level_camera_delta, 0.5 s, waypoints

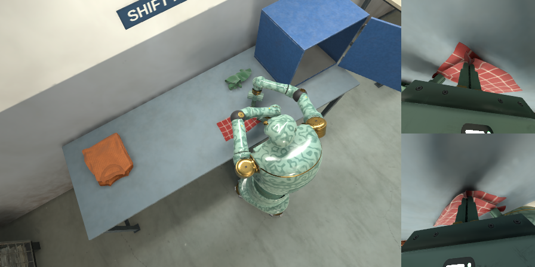R 236 1515 842, -16 87 -46, 94 0 -33, 2. L 270 1512 738, -36 90 23, -53 0 -85, 2. Base. Camera 1547, -10 92 39, 99 11 0

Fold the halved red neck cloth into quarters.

R503512504501500500498 L502508502500500500498 B500500500
